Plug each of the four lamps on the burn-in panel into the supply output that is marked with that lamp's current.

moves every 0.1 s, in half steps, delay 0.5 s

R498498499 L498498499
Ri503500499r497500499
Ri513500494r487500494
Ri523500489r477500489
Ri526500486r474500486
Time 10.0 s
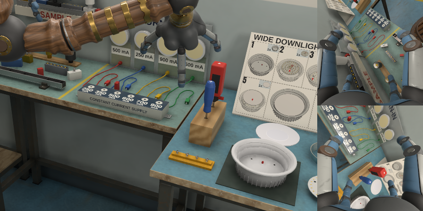C528 R521602537509570571600490498195t500390679i609500679m500609679r391500679e415579474 L400602654567567467460496409195t500610679i610500679m500390679r390500679e305573586

Ri522500486r478500486
Ri515500488r485500488
Ri509500492r491500492
hold
Rt500501500
R496498501498496499500t500506500m500494500
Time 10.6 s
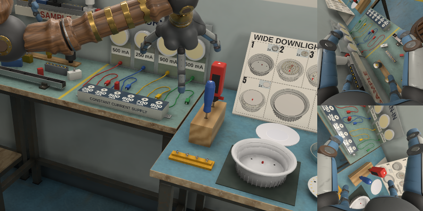C528 R521602537508570571600490498195t500390679i634500667m500609679r366500667e415579474 L400602654567567467460496409195t500610679i610500679m500390679r390500679e305572586

R490494503494488500500t500511500m500489500
R483490507489480499500t500511500m500489500
R479488513485474498500t500509500m500489500
R475486514483470499500t500506500m500489500
R473486514483470499500t500505500m500489500
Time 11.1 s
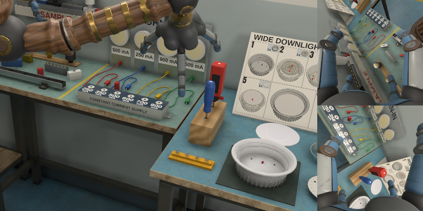C528 R521602537508570571600490498195t500391679i645500658m500609679r355500658e415579474 L400602654567567467460496409195t500610679i610500679m500390679r390500679e305572586

R473488514482468497500t500505500m500489500
R473488514482468495500t500507500m500489500
R473488516482468495500t500508500m500489500
R473488516484470494500t500508500m500489500
R477488515486474496500t500508500m500489500e530492495
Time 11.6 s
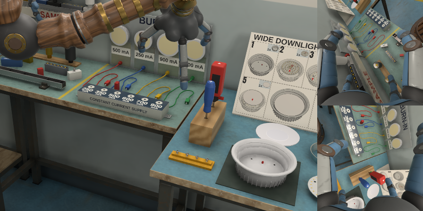C528 R515600540495579561597490521165t500406679i646500657m500591679r354500657e422578475 L400602654567567467460496409195t500610679i610500679m500390679r390500679e305572586

R482492509491482496500t500508500m500489500e531492478
R488494501493486496500t500508500m500488500e528494473
R488496503494488495500t500508500m500488500e526494476
R487496506495486497500t500508500m500488500e528490475
R481494508493480496500t500510500m500487500e535486471
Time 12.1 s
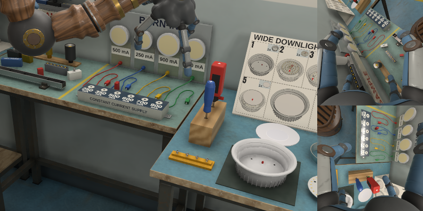C528 R508597544483588544586491550138t500417679i646500657m500575679r354500657e429576478 L400602654567567467460496409195t500610679i610500679m500390679r390500679e305573586

R474492512487474491500t500511500m500487500e546482464
R471494515486470489500t500512500m500487500e550480465
R471494515488470489500t500512500m500487500e550480471
R470494513488470489500t500513500m500487500e547480476
R470496513488468487500t500513499m500487499e543478483
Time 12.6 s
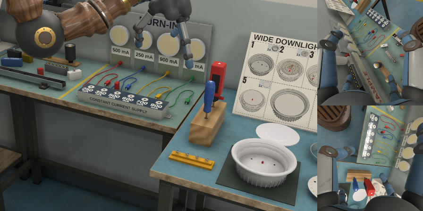C528 R504596546481592535577492563109t500430679i646500657m500558679r354500657e436574471 L400601654567567467460496409195t500610679i610500679m500390679r390500679e305573586

R471496515490468486500t500513499m500486499e543476483
R469496515492470488500t500513500m500487500e547474482
R468498513492470486500t500512500m500488500e550472479
R470500513494470485500t500511500m500494500e553468480
R470500513496470485500t500512500m500494499e553464482
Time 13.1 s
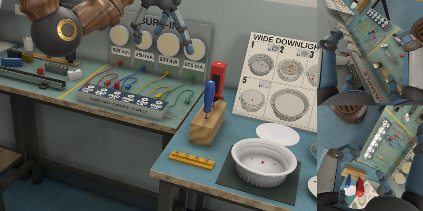C528 R497595550485597518555494583070t500449679i646500657m500539680r354500657e447570463 L400602654567567467460496409195t500610679i610500679m500390679r390500679e305573586

R470500513496468485500t500512500e554460486
R468500513496468485500t500507500m500497499e555458490
R468502511497470484500t500508496i497500503m500485493r503500503e557456494
R470502513497470484500t500503500i501500500m500500501r499500500e557452496
R470502513499470484500t500506498i498500502m500493497r502500502e556448500
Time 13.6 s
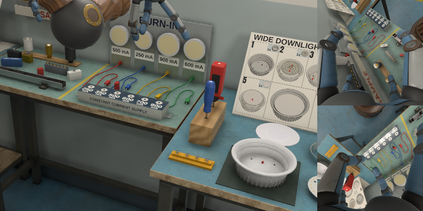C528 R489596554496600506527495596035t500468679i646500657m500523679r354500657e459562457 L400602654567567467460496409195t500610679i610500679m500390679r390500679e305573586

R468504513502468485500t500497502i501500499m500507503r499500499e555448503
R468506511502468485500t500500501e542460507
R470504511502470485500e526476509
R470504511502470485500
R473504508502476487500
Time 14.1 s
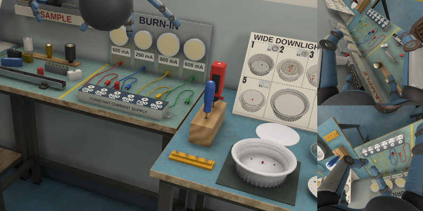C528 R482596558512599503496498600015t500480678i645500658m500514677r355500658e475550454 L400602654567567467460496409195t500610679i610500679m500390679r390500679e305572586

R481502506503482489500
R490500503502490493500
hold
hold
hold
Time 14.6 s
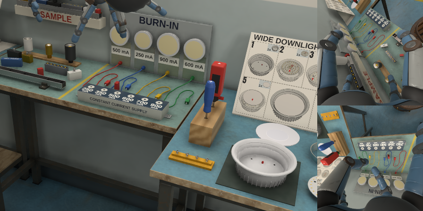C528 R474598561526596509467500594019t500480679i646500658m500519678r354500658e485540455 L400602654567567467460496409195t500610679i610500679m500390679r390500679e305573586

hold
hold
hold
R497498497
hold
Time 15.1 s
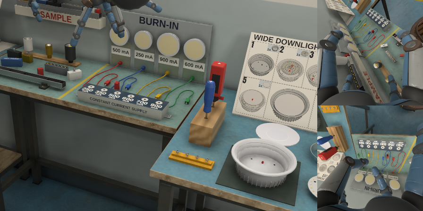C528 R473599562529595512461500592019t500481679i646500658m500519678r354500658e486539456 L400602654567567467460496409195t500610679i610500679m500390679r390500679e305573586

R498498499
hold
R498498499
hold
R498500499
R498506499e501506504 L499498498e500504506
R498512499e501512504 Le500510508
R499516498e501518504 Le500516508
R499520498e501522502 L498496499e499520511
R498526499e501528502 Le498524513
R498530499e501532504 Le498526515
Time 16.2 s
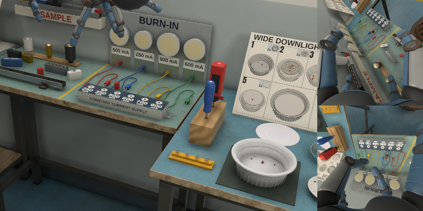C528 R472599562529595512461500592019t500481679i646500658m500519678r354500658e486539455 L400602654567567467460496409195t500610679i610500679m500390679r390500679e305573586

R498532499e501536504 Le498530515
R498534499e501538504 Le499532517
R498538499e501540502 Le499532519
R499540498e501540502 Le499532519
R499540498e501540502 Le499532519
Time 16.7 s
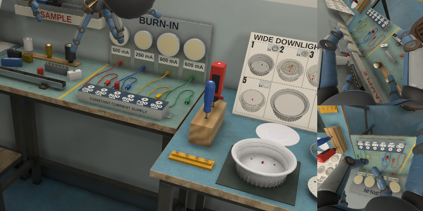C528 R472604562529595512461500592019t500481679i646500658m500519678r354500658e486545455 L400601654567567468460496408195t500610679i610500679m500390679r390500679e305578587

R498540499e499540502 Le499532519
R498540499e499540502 Le499530519
R498538499e501540502 Le500530521
R499536498e501540504 Le498530521
R499532498e501538504 L499500498e498530521
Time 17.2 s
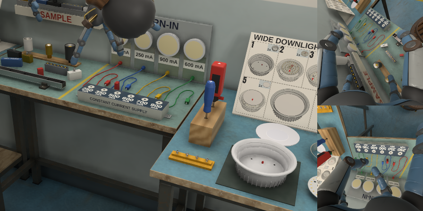C528 R472615562529595512461500592019t500481679i646500658m500519678r354500658e486555455 L400601654567567468460496409195t500610679i610500679m500390679r390500679e304587591

R498528499e501534504 Le499524519
R498524499e501528504 Le501520516
R498520499e501522504 Le500516513
R499516498e501516504
R499510498e501510502 L498500499
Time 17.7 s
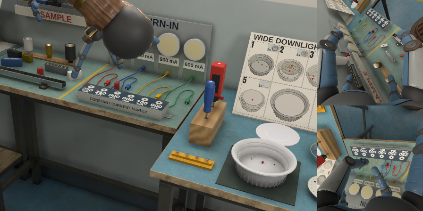C528 R472626562529595512461500592019t500481679i646500658m500519678r354500658e486567455 L400601654567567468460496409195t500610679i610500679m500390679r390500679e304596595

R499506498e499506502
R498502499
hold
hold
R502500501500498500500 L499500498
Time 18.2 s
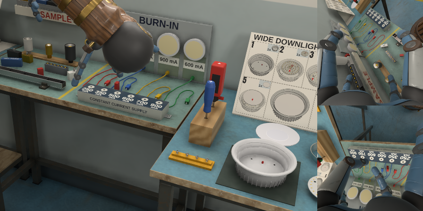C528 R472633562529595512461500592019t500481679i646500658m500519678r354500658e486574455 L400601654567567467460496409195t500610679i610500679m500390679r390500679e304602598

R517502516497492503500
R534506532494486508500
R554510551491480511500
R569512565489474514500
R575512570487470514500
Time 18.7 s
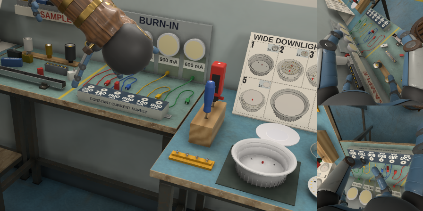C528 R473634562529595512461500592019t500481679i646500658m500519678r354500658e486574455 L400602654567567467460496409195t500610679i610500679m500390679r390500679e304602599

R574512568487470514500
R569514563489472514500
R562514557489472514500
R553514545489472514500
R542518536489472514500
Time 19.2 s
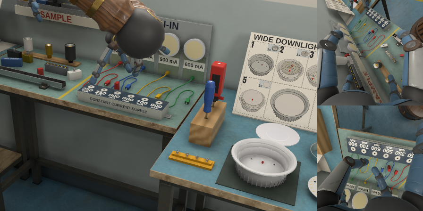C528 R486637575518598507445504583019t500481679i646500658m500519678r354500658e492569465 L401602654567567467460496409195t500610679i610500679m500390679r390500679e304602599

R535520525489470514500
R526520517491472511500
R518516511492478509500
R512510507493484506500
R507504502
